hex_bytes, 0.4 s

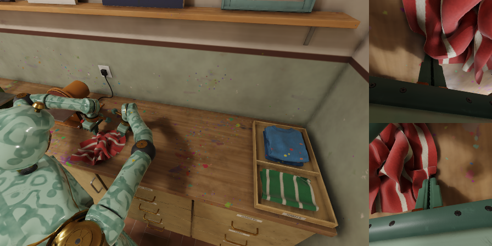R -365 721 681, -42 90 9, 22 1 98, 2. L -528 722 696, -23 97 5, -29 -2 -96, 2. Base. Camera 738, -1 68 73, 100 1 0

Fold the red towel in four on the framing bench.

8797BE6577CA7D1824FBF7C57D1647839835805FFF800800800
